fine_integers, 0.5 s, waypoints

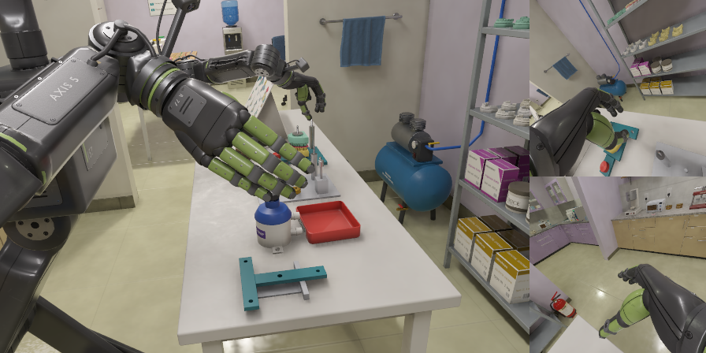R 419 -345 328, 73 18 -66, 24 -97 0, 96, tips 15 -12 123, 21 106 124, 4 106 125, -13 107 122, -28 104 102. L 618 309 193, 27 4 -96, -75 -62 -24, 34, tips 15 -22 124, 24 -71 125, 6 -71 125, -10 -40 66, -21 -39 59. Base. Camera 355 -784 497, 9 91 -41, 99 -13 -6
41852,-34453,32809,-27484,-3392,-12528,9600,1498,-1205,12306,2109,10567,12423,396,10636,12531,-1254,10673,12161,-2815,10439,10221,61788,30858,19299,-26731,12862,-3358,3411,1518,-2203,12435,2389,-7120,12537,610,-7108,12490,-991,-4047,6553,-2124,-3869,5928,0,0,0

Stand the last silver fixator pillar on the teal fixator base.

41864,-34564,32774,-27463,-3393,-12544,9600,1492,-1201,12307,2112,10562,12425,393,10631,12533,-1256,10666,12164,-2815,10434,10224,60819,24880,13078,-28386,13408,-140,3409,1534,-2198,12432,2387,-7125,12535,608,-7113,12487,-996,-4030,6518,-2153,-3920,5862,4,-13,1
